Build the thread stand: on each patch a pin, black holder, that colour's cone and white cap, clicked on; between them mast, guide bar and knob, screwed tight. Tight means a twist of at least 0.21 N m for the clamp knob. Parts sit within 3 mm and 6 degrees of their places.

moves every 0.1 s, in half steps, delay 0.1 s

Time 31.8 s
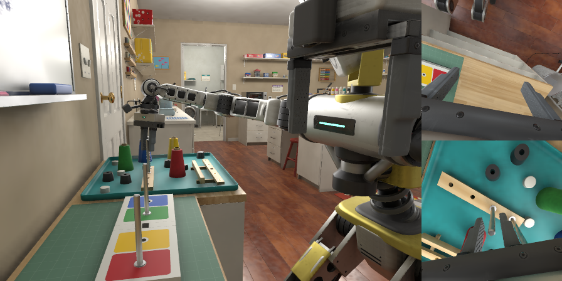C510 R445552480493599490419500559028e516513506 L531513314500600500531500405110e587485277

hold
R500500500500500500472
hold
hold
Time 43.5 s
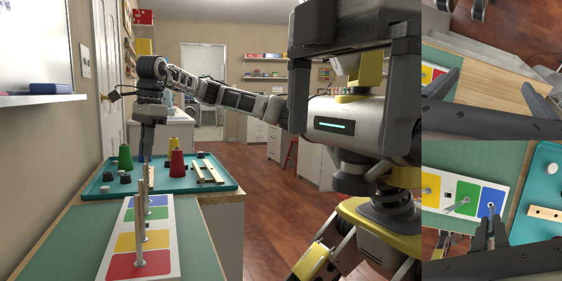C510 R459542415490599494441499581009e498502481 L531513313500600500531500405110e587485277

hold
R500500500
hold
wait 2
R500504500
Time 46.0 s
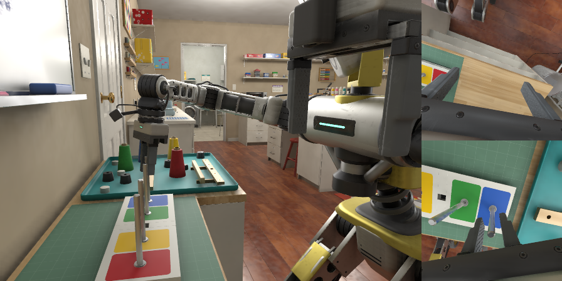C510 R460552414490599493441500581028e498505482 L531513314500600500531500405110e587485277

R500484500
R500456500
R498430504500500500524
R493414512498502502500
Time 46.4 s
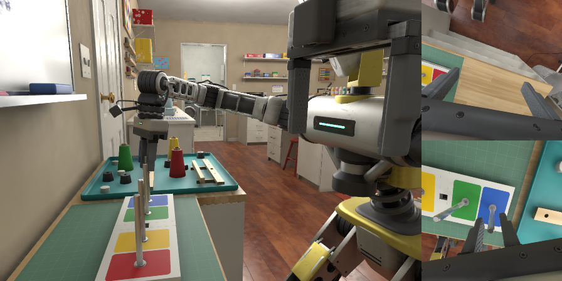C510 R460548414490599493441500581028e498504481 L531513314500600500531500405110e587485277

R480420531496504508500
R463444558491506514500
R452480576487508517500
R450514580487510519500e537522566
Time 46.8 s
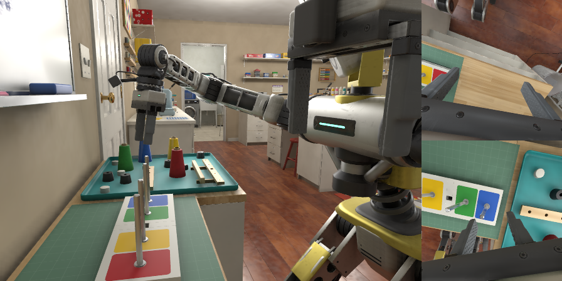C510 R456532421485598490443500582052e501500485 L531513314500600500531500405110e587485277

R450538578489510519500
R452550576489508519500
R454556574491508520500
R456556574491508520500
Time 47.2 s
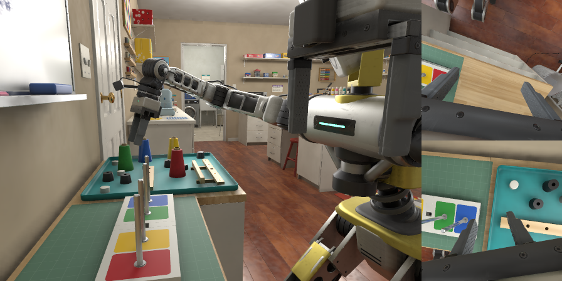C510 R445538438470594482449500586052e509506498 L531513314500600500531500405110e587485277

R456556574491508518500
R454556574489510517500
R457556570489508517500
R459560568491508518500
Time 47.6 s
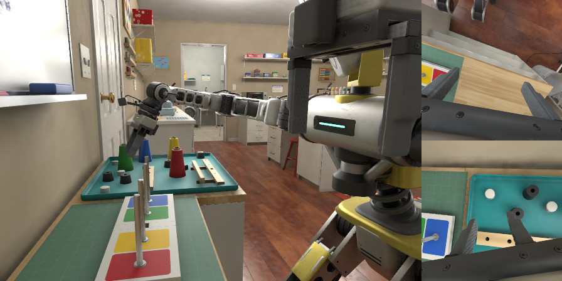C510 R435551454456587478455500589052e518513507 L531513314500600500531500405110e587485277

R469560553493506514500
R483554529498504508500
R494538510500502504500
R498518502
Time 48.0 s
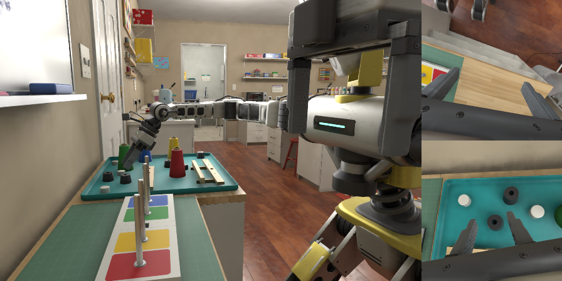C510 R428563465447581476459500591052e522518511 L531513314500600500531500405110e587485277

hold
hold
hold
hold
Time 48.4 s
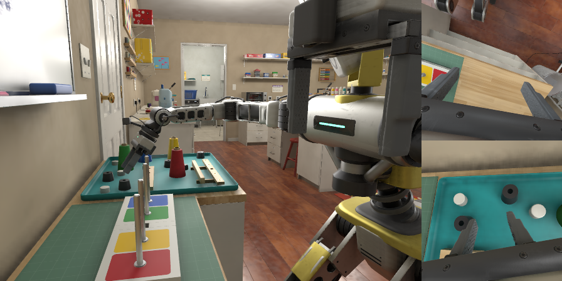C510 R428566466446581476459500591052e522518511 L531513314500600500531500405110e587485277

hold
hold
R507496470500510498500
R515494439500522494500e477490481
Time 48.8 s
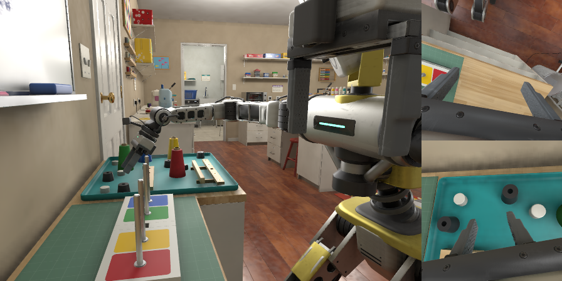C510 R428565466446581476459500591052e522518511 L531513314500600500531500405110e587485277

R520494415502530492500e460486468
R524500409502534490500e450484458
R522504419502530492500e450492456
R515504441502524494500
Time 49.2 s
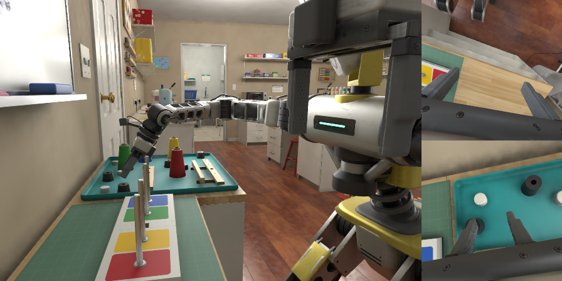C510 R432565449447584488478500598052e514515505 L531513314500600500531500405110e587485277

R510504468500514496500
R502502490
hold
hold
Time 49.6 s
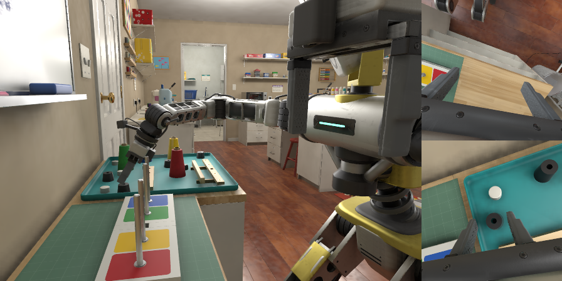C510 R434565441449586495490500599052e509515499 L531513314500600500531500405110e587485277

R500512502
R500522504
R500524502
R500520500
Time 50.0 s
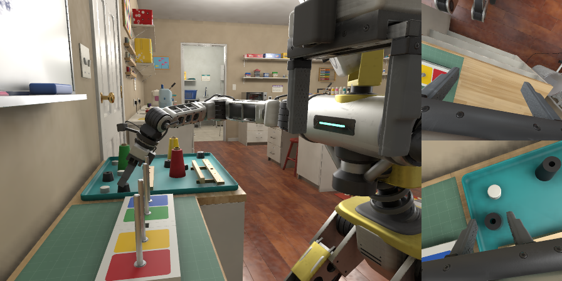C510 R434568442449586495490500599052e509516500 L531513314500600500531500405110e587485277

R500514500
hold
R500502500
R500502500500500500460
